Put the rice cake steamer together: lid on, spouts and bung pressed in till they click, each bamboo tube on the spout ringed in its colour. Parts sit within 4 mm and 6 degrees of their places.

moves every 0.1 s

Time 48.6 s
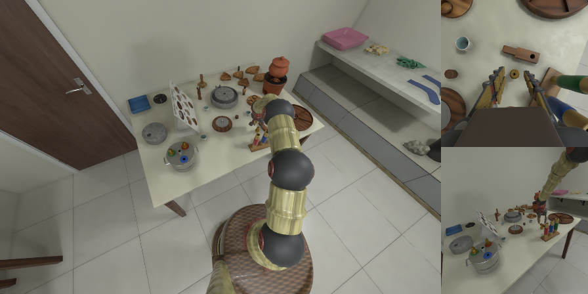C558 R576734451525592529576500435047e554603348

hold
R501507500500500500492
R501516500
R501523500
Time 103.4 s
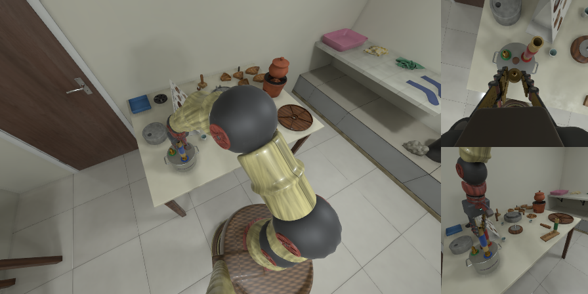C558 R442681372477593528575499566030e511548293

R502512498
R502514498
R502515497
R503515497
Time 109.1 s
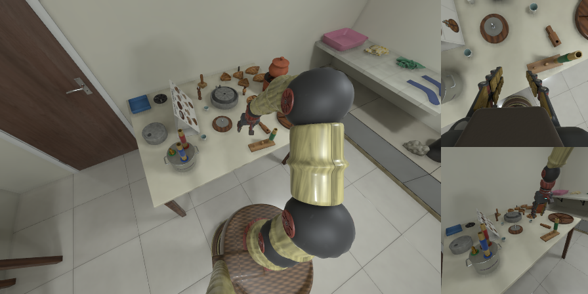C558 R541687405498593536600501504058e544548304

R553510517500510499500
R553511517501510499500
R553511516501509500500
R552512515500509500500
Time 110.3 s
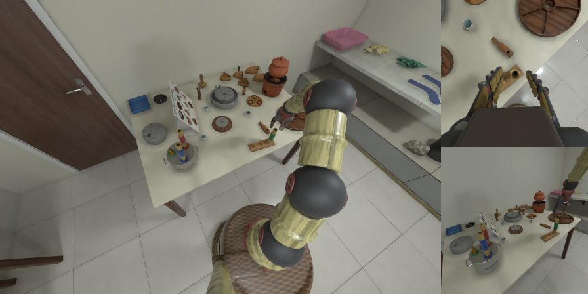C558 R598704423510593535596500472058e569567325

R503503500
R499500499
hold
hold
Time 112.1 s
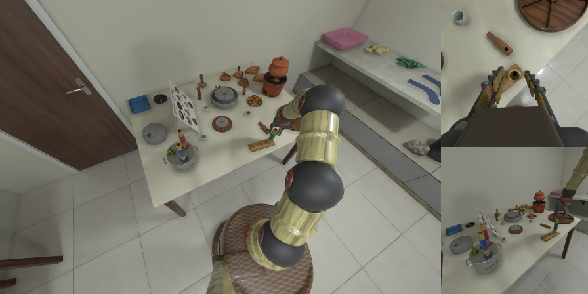C558 R599718423511593535596500471050e571576331

R499505499
R499501498
hold
hold
R499498499500500500460
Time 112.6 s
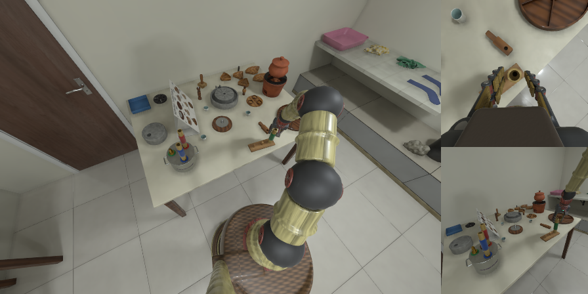C558 R599720424511593535596500471050e571577332

R499498499500500500460
R499498499500500500460
hold
R499498499500500500460
R499498498500500500460
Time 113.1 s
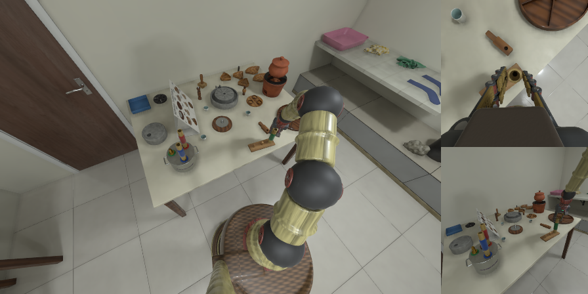C558 R598720424511593535596500471034e571577332

R499498498500500500466
hold
R500498499
hold
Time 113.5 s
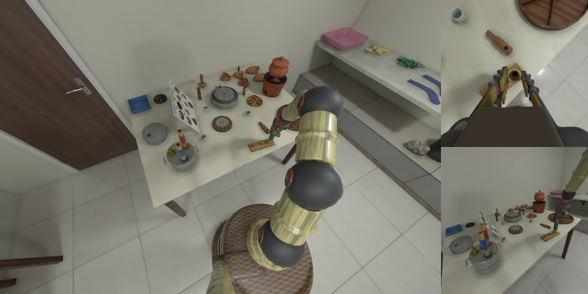C558 R598720424511593535596500471031e571577332

hold
R499498499
R499496499
R499486499
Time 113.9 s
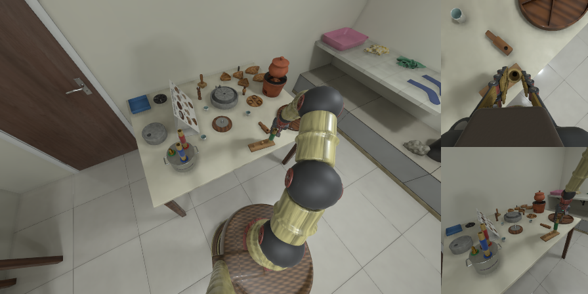C558 R599720424511593535596500471030e571577332

R499476499
R497471498
R494473497
R484472495500498500500
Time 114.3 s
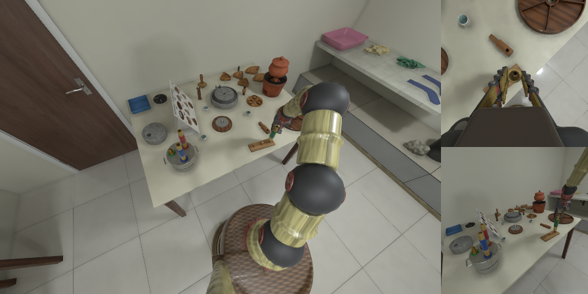C558 R597711423511593535596500471030e569571328

R473468494500496500500
R464463492500495500500
R459460490500494500500
R457460489500493500500
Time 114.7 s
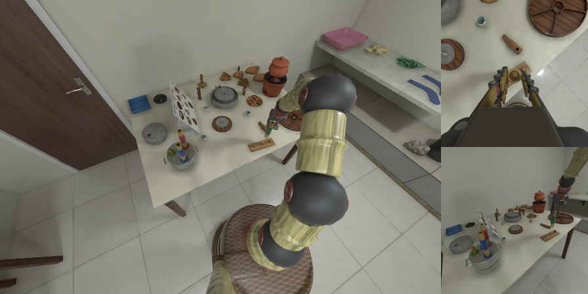C558 R586699421509593536597500476030e562560319

R457461489500493501500
R456463489499493501500
R455464489499492501500
R454465489500492500500
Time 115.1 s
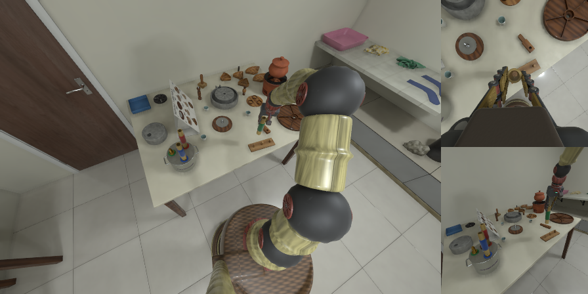C558 R566681416505593537599500488030e554550310

R454465489500492500500
R453466488500492500500
R452467488499491501500
R452469488499491501500
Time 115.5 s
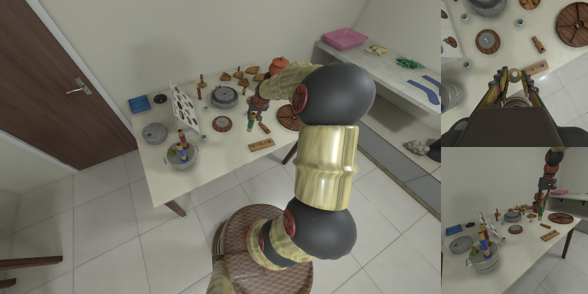C558 R546667412501593537600499500030e547543299

R452469489500491501500
R451470488500491501500
R451471487500490501500
R450473488499490501500
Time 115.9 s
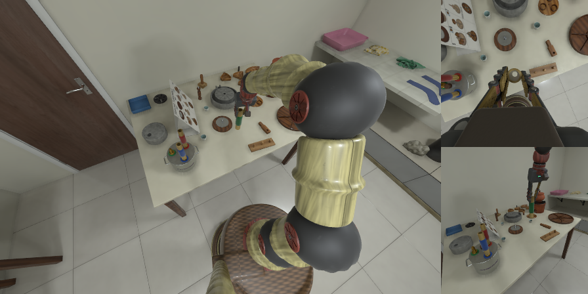C558 R528657408496593537599500511030e542538291

R450474488499490500500
R449475488500490500500
R448477488500490501500
R448478487500490501500
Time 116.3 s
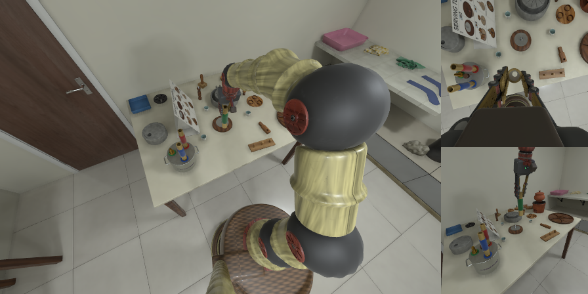C558 R504645402491593536596499526030e537536286

R448480487500489501500
R447483487500489501500
R446485487500490501500
R446487487500490501500
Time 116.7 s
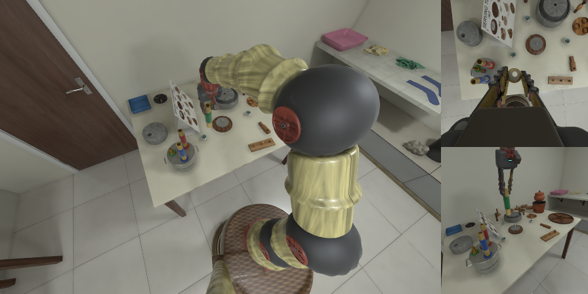C558 R482639397486593534591499540030e532535284

R445490486500490501500
R445494486500490501500
R445498486500490501500
R445502487500490501500
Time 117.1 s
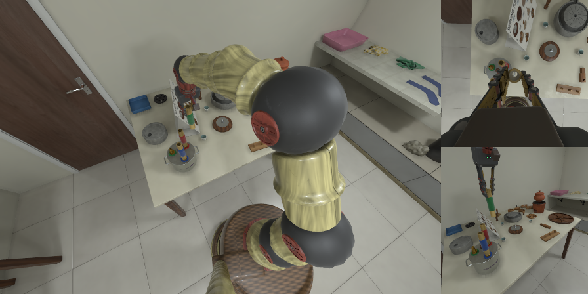C558 R458636391481593532585499553030e525537286

R446508486500490501500
R448515487500491501500
R451521487500492501500
R456530488500493501500
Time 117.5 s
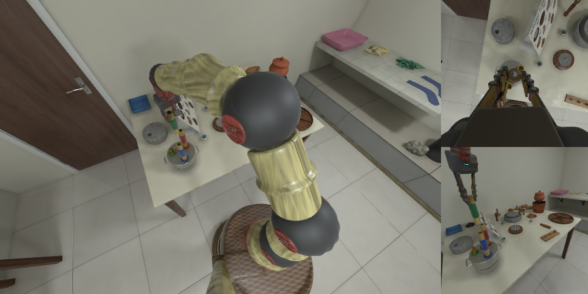C558 R436643386478593529577499563030e515541290

R462537490500494501500
R470545492500495501500
R477548494500496501500
R487547495
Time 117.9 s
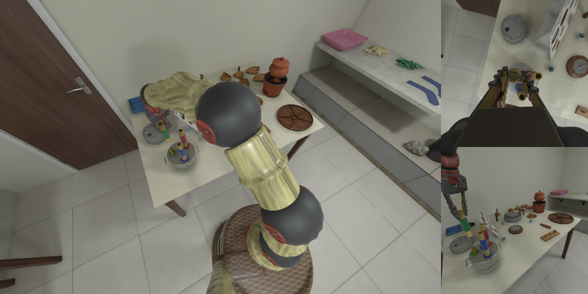C558 R422661383476593527572499569030e505549296

R494540497500499501500
R499530498
R502522499
R502511499
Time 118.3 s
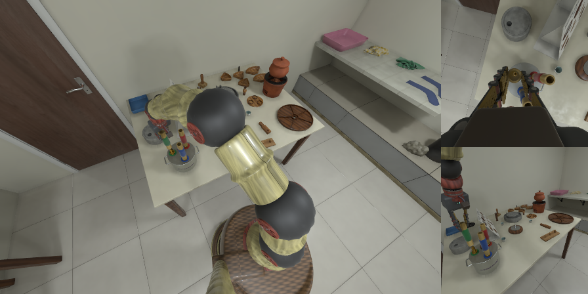C558 R420675382475593526572500570030e501555300

hold
hold
hold
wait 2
R503498499
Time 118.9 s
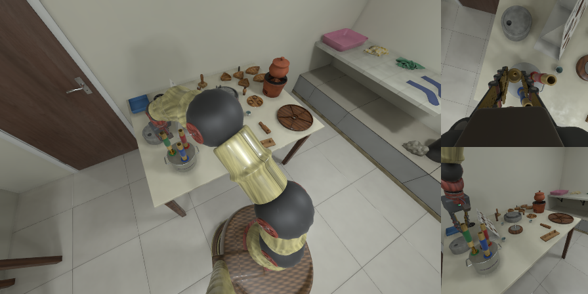C558 R420676382475593526572500570030e500555300

R504498499
hold
hold
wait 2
R501499499
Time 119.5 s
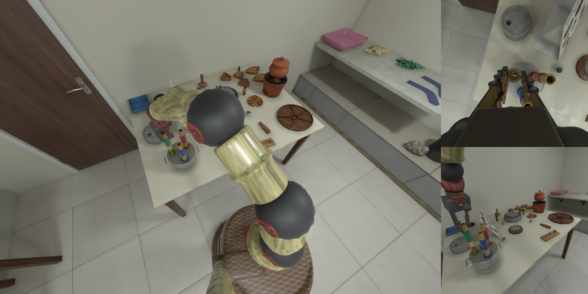C558 R420676382475593526572500570030e501555300

R501501499
R501501499
R501501500
R501502499
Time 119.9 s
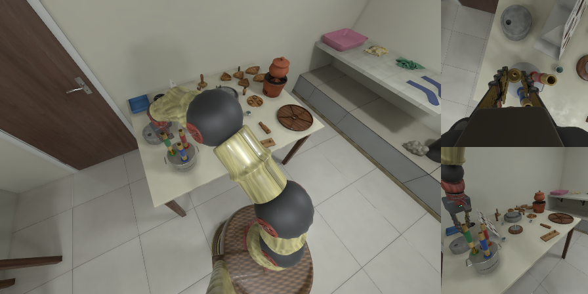C558 R420678382475593526572500570030e500556301

R501504499
R501504499
R501504499
R502503499
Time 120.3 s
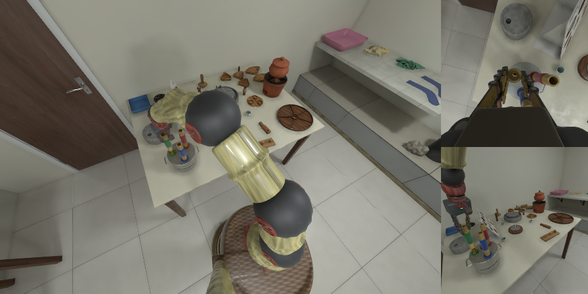C558 R420681382475593526572500570030e500557301

R502503498
R502503498
R503505497
R503508497
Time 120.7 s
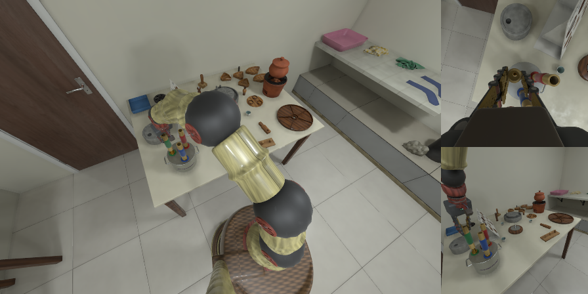C558 R420681383474593527572500570030e499557302

R503510498
R502513498
R502514498
R502515498
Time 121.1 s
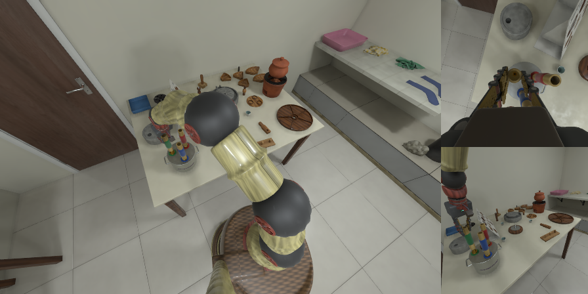C558 R419683383474593527572500570030e498558303

R502515498
R503515498
R503514497
R503514497
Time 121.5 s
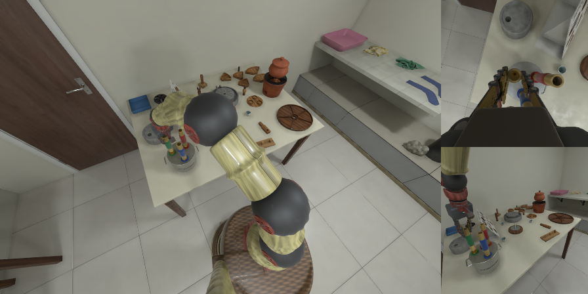C558 R419685383474593527572500570030e497559304

R503515497
R503515497
R502515498
R502515498
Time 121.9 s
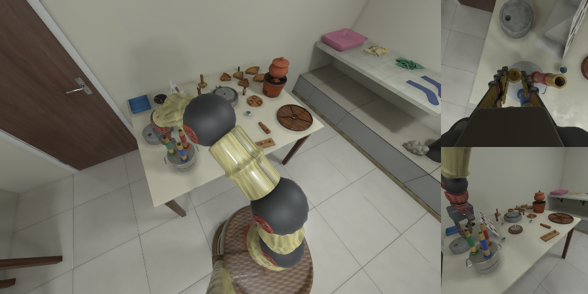C558 R419688383475593527572500570030e496560305

R503515497
R503515497
R503515497
R503516497
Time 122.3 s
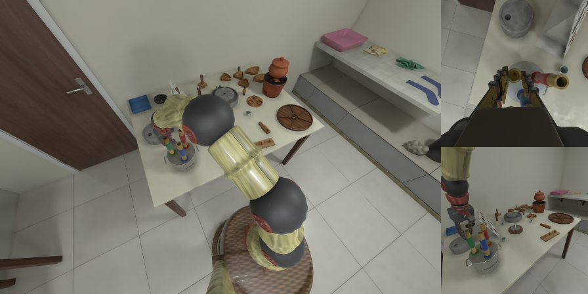C558 R419689384474593527572500570030e496561305

R503518497
R503520497
R500499500500500500500
hold
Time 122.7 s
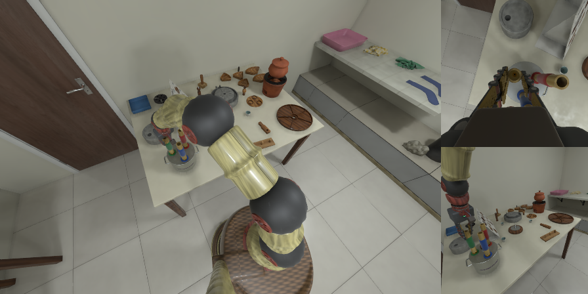C557 R419689384474593528572499570030e495562306

hold
hold
hold
hold
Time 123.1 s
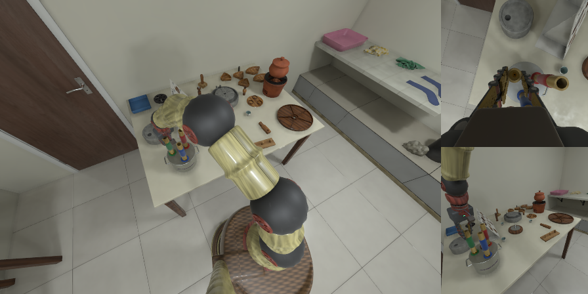C558 R420689383474593527572499570030e497561304

R502497499500500500500
R501497499
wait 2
R502497499500500500514
hold
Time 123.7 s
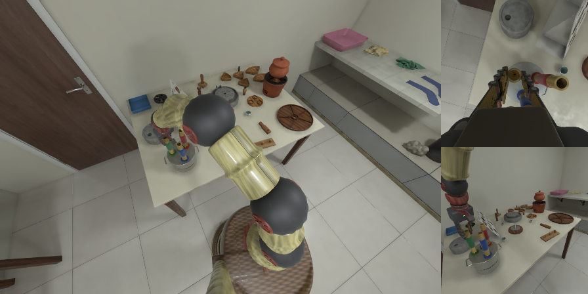C558 R420689383475593527572499570030e497561304

hold
hold
hold
hold
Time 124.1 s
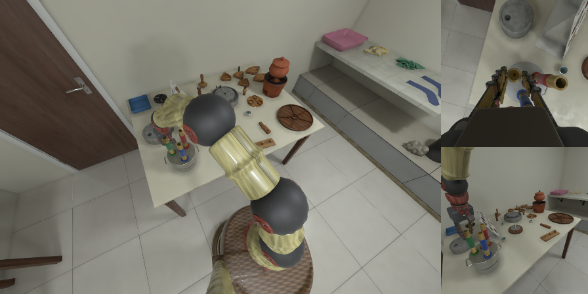C558 R420688383475593527572499570037e497560304

R501499498
hold
hold
hold
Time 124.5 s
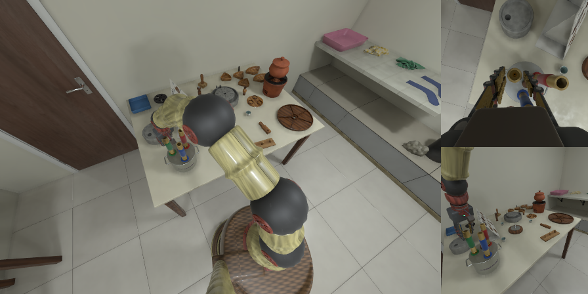C558 R420689383475593527572499570044e497561304

R502488499
R502476499501500501500
R502461499
R504454496500500500536
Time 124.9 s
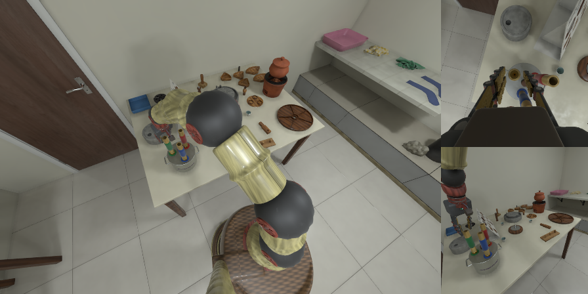C558 R420680382474592528572499570044e500556301

R507451493
R511455489
R517465483
R521475479
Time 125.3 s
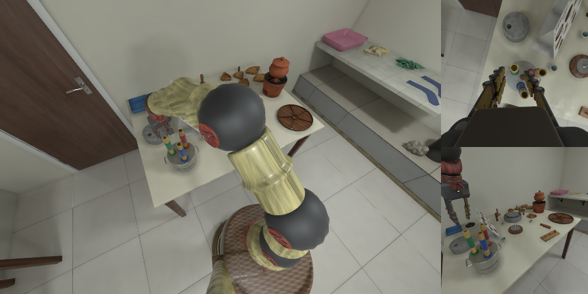C558 R425661377474593528572499570049e508547293

R521487479
R516493483
R509498491
R504499497
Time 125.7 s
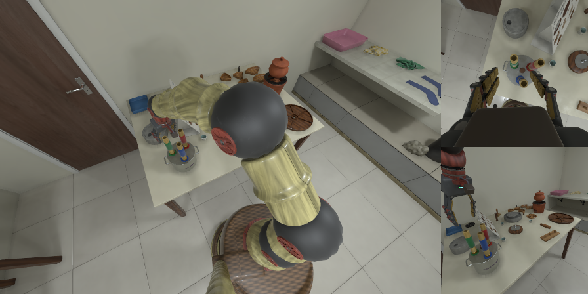C558 R430659372474592528572499570081e512543288

hold
hold
hold
hold
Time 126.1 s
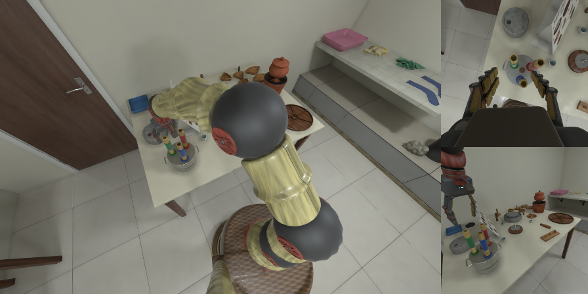C558 R430659372474593527572499570080e513543288

hold
hold
hold
hold
hold
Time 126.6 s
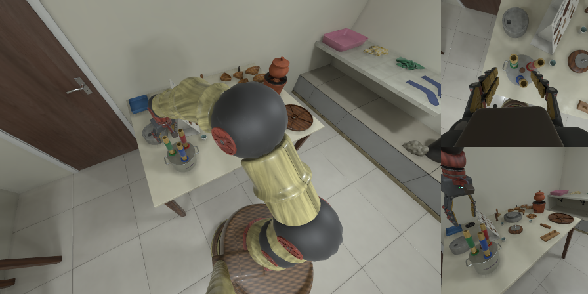C558 R430659372474593527572499570080e513543288

hold
hold
hold
hold
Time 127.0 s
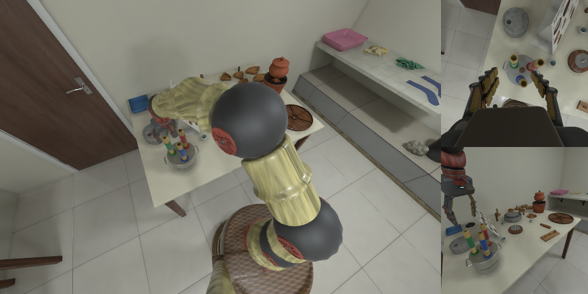C558 R430659372474593527572499570080e513543288

hold
hold
hold
hold
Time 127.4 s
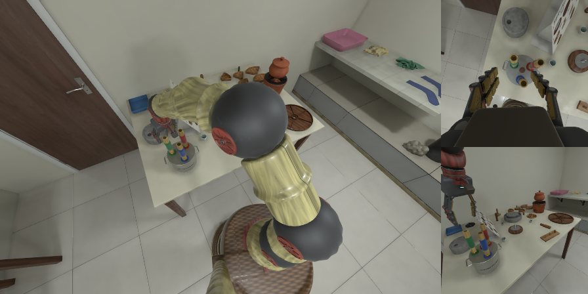C558 R430659372474593527572499570080e513543288

done
